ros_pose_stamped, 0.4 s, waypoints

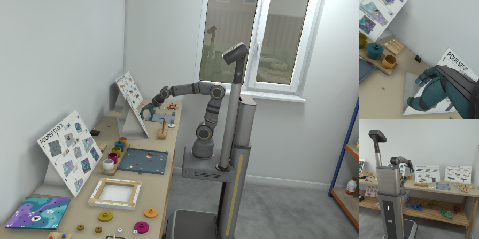R 432 -44 990, 1 1 -100, 97 -22 1, 36, tips 12 15 104, 18 63 105, 3 64 105. Base. Camera 177 1662 1625, 3 -94 -34, -99 -6 9
pose: {position: {x: 0.4323, y: -0.0435, z: 0.9899}, orientation: {x: -0.782, y: -0.623, z: -0.010, w: 0.001}}
gripper: {position: 0.0357}
thumb: {thumb_x: 0.0124, thumb_y: 0.0150, thumb_z: 0.1038}
index: {index_x: 0.0180, index_y: 0.0630, index_z: 0.1049}
middle: {middle_x: 0.0030, middle_y: 0.0635, middle_z: 0.1049}
base: {forward: 0.0000, left: 0.0000, turn_left: 0.000}

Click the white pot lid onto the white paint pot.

pose: {position: {x: 0.3682, y: -0.1940, z: 0.9896}, orientation: {x: -0.880, y: -0.476, z: -0.005, w: -0.001}}
gripper: {position: 0.0359}
thumb: {thumb_x: 0.0126, thumb_y: 0.0147, thumb_z: 0.1038}
index: {index_x: 0.0180, index_y: 0.0627, index_z: 0.1049}
middle: {middle_x: 0.0030, middle_y: 0.0636, middle_z: 0.1049}
base: {forward: 0.0001, left: 0.0000, turn_left: 0.000}
